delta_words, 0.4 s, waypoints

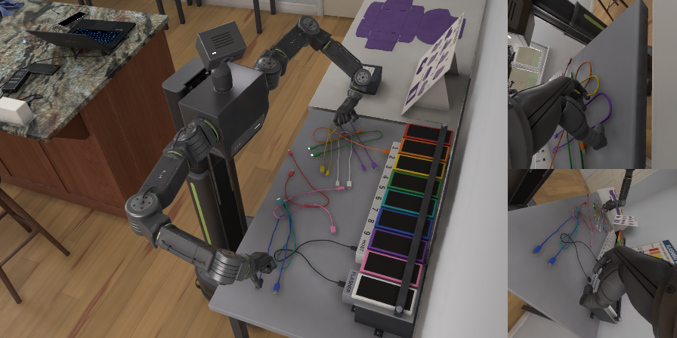R -100 1173 734, 32 94 -14, 39 0 92, 15, tips 14 20 90, 14 59 92, 5 36 63, -8 34 55, -18 33 50. L 232 1364 1554, 14 94 -31, 91 0 41, 33, tips 13 -8 93, 13 -70 93, 5 -36 63, -8 -34 55, -18 -33 49. Base. Camera 1370, -8 71 70, 99 11 0

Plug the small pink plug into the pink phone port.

R right 0 tipaway 0 close 1t500500500i500500500m500500499r500500500l501500500 L left 16 up 19 near 12 tipaway 0t500501500i500500500m500500500r500499500l500500500 B500500500
